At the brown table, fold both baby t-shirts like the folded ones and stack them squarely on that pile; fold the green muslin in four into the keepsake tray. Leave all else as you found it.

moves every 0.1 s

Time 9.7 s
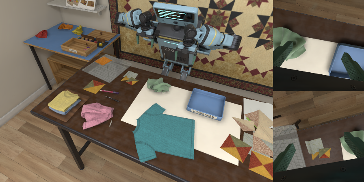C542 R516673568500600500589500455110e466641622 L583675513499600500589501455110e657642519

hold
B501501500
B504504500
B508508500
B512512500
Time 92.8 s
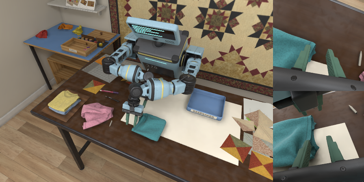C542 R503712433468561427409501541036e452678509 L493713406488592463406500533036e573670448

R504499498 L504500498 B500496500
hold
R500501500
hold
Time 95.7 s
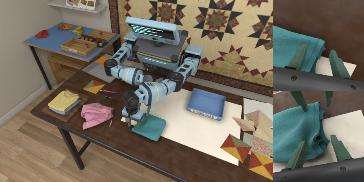C542 R509718430480573434408509539054e456682507 L498718406506599490410510542050e557672455

R501507500 L499508500
R499508500 L500509500
R499509500 L500509500
R500509500 L500509500
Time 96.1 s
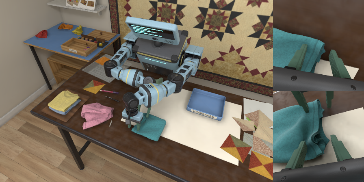C542 R509721430480571432408510538054e455684507 L498722406506599490410510542050e558674455

R500508500 L500508500
R500507500 L501507500
R500506500
L500503499
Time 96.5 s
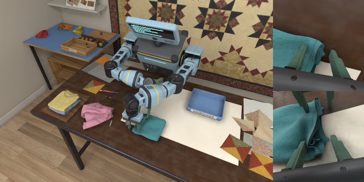C542 R510723430480570432408511538054e455685507 L498724406506599489410510542050e558675455

R499505500501500501500
hold
R500504500502500501494 L500503499501500500495
R500505499 L501503499
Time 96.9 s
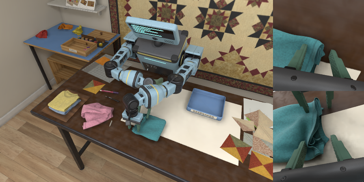C542 R510723430480570432408510538051e455685507 L498724406507599490410511542046e557675455

R501505499501500501492 L501503499500500500494
R501505499 L501504499
R500505499502500500493 L501504498501500501494
R501506499 L502504498
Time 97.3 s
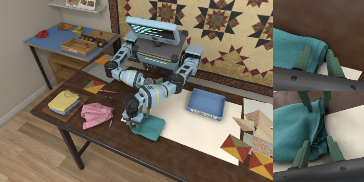C542 R511723429480570431408511538037e456685507 L499724406507599490410510542034e558675454

R501506499502500501494 L501504498500500500494
R501506499 L502504498500500500500
R500506499502501501493 L501505499501500500495
R501506499 L502505498
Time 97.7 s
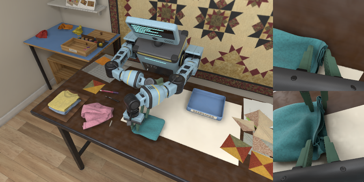C542 R512723429480570431408510538025e457685506 L499724406507599490410511542024e559675454

R500507499502500500494 L501505498500500501494
R501507499 L501505498
R500507498502500501493 L501505498501500500494
R501507498 L502506498
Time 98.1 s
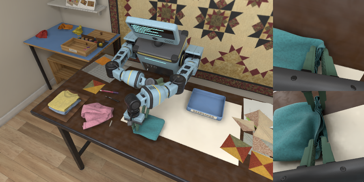C542 R512723429480570431408510538014e458685506 L500724405506599490410510542014e560675453

R500507499502500500493 L502506498500500500493
R502508498502500500493 L503506497500500500493
R503508498 L504506496
R502508498
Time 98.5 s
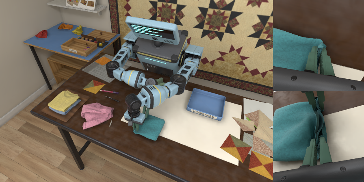C542 R513723428479570431408510538008e459685506 L501724405506599489410510542008e561675453

hold
hold
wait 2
R502504498 L502502498
R502500498 L502498497
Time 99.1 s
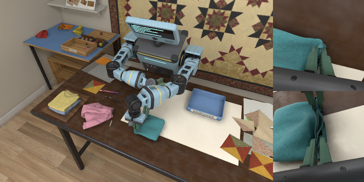C542 R513723428479570432408510538007e459685506 L501724405506599490410510542007e562675452

R502494498e502492499 L502493497
R502489499 L502488498
R503486500 L502486499
R503485500 L502485499
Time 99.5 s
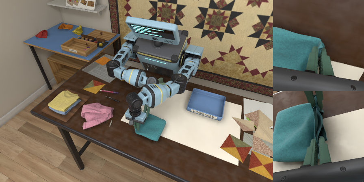C542 R514719428479571433408509538006e460682505 L502719404506599490410510542006e562672453

R502485499 L502485499
R502486499 L502486499
R501488499 L502489499
R501490499 L501491499
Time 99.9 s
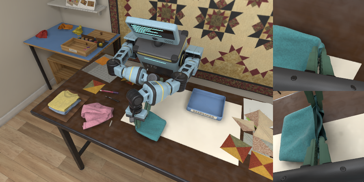C542 R515712427479571433408509538006e461679505 L503713403506599490410510542006e562669453

R501495500 L500495500
hold
hold
hold
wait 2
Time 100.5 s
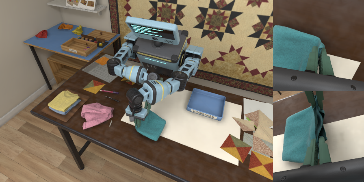C542 R515711427479571433408509538006e461678505 L503712403506599490410510542006e562669453

R502496499500501501500 L502496498
R505492498 L504492497
R507489497500501502500 L506489498500500501500
R506489497 L506489498
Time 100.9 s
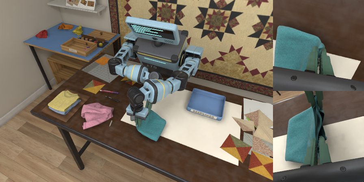C542 R517708426477571433408508539006e465676504 L505709403506599490410510542006e563667453

R506488498500500502500 L506488497500500501500
R506487499500500502500 L505487498
R506486499500501502500 L505486499500500501500
R505485500 L505486500500500501500
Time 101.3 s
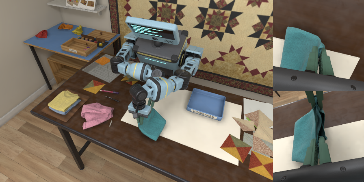C542 R519702426475570433408505540006e469672503 L507703402504599490410508542006e565664452

R504485501501500501500 L504485500500500501500
R502485501 L503484500500500502500
R502483502 L502483501
R502482504 L502483503500499502500
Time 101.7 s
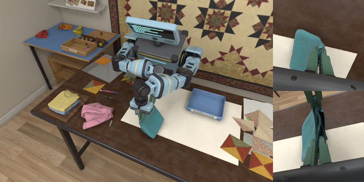C542 R521695426474570434408504540006e471668503 L509696402502599490410506542006e567661452

R500481507501498501500 L502480505500497502500
R498480509502496502500 L502479505501495503500
R496480510502495503500 L501481506501493503500
R494483510502494503500 L502483507501492503500
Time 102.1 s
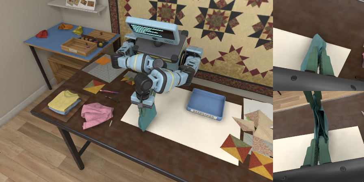C542 R520687430475571434406500535006e469663504 L509687405498600490407502536006e570657452

R492487508502493503500 L501486507501492503500
R490490507503492503500 L500489507501491503500
R488492507503490503500 L499492507501489504500
R485493508504489503500 L498494508501488504500
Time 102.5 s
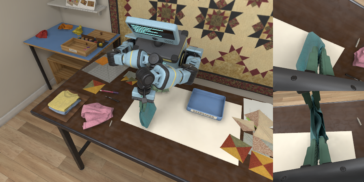C542 R516682433480572433403495523006e462661507 L509682408494599491402496522006e573655452

R482494509504487503500 L496494509502486504500
R480495510504486503500 L495494509502485504500
R478496511503485503500 L495495510503483504500
R478496511503484503500 L494496510503483504500
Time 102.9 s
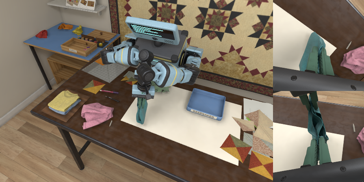C542 R507679437491575434401489502006e450661512 L507680412490599492401490498006e575654451

R477496511503483504500 L493496510502483504500
R477496511502483504500 L493496511502482504500
R478497511501484504500 L493497512502482504500
R479497510501485504500 L493497512502484503500
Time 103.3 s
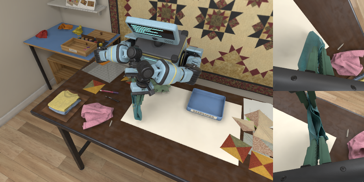C542 R497678442502576435404483476006e438664520 L504678416486599492405484472006e576654451

R480498509501485504500 L493497511501485502500
R480498508501486503500e482503517 L493498511501485502500
R481498507500487503500 L493498512500485503500
R482498507500487504500 L492498512500486503500
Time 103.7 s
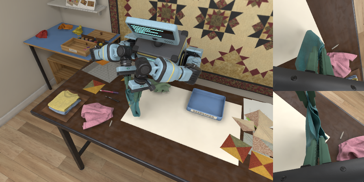C542 R488677446512577437413478457006e429666527 L501677422484598489415480450006e576653451

R482498506500487504500 L492497512499486503500
R481498505499488503500 L492498512499486503500
R482499505499488503500 L492498512499487503500
R483498504499489503500 L492499512498488504500
